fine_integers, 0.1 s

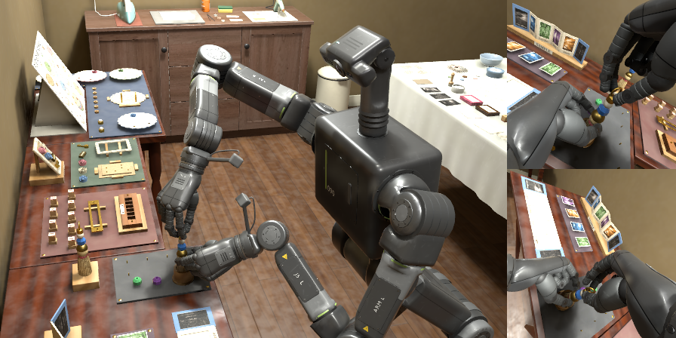R 449 -76 950, 0 1 -100, 77 64 0, 8, tips 15 34 124, 24 57 126, 6 57 126, -10 40 66, -22 39 60. L 448 -76 874, 47 -73 -50, -84 -54 1, 8, tips 16 -31 124, 16 -64 125, 6 -45 62, -10 -43 56, -22 -42 51. Base. Camera 713 970 1708, -33 -81 -48, -93 36 4
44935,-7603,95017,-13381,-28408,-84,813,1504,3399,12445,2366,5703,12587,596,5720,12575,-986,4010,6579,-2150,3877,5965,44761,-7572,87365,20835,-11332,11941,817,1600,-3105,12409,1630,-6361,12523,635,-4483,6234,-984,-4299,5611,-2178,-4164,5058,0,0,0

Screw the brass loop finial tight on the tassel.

44980,-7617,95007,-14025,-28164,-13,0,1504,3899,12445,2366,5103,12587,596,5120,12575,-993,4012,6565,-2104,3930,5923,44777,-7596,87368,20824,-11321,11947,0,1820,-5114,11704,1851,-4271,11726,631,-4491,6234,-1006,-4240,5596,-2123,-4123,5092,-22,3,0
